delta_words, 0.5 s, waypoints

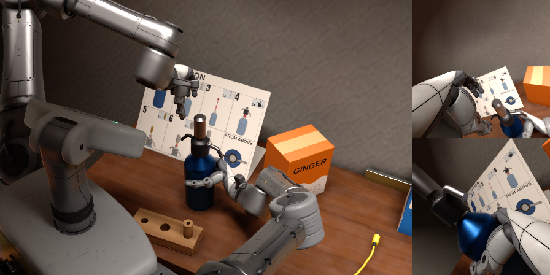R -9 1087 1150, -97 17 16, 17 0 99, 71, tips 11 5 133, 25 95 135, 8 89 137, -10 95 132. L -24 816 1114, 17 98 13, -19 16 -97, 64, tips 12 -11 134, 26 -91 135, 7 -91 135, -11 -44 71. Base. Camera 1212, 2 64 77, 100 -3 0

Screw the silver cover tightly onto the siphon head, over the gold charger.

R right 1 tipaway 0 close 15t490527498i499479501m499479494r500494500 L left 3 up 1 near 4 tipaway 1 open 1t500500500i500500500m500500500r500500500 B500500500
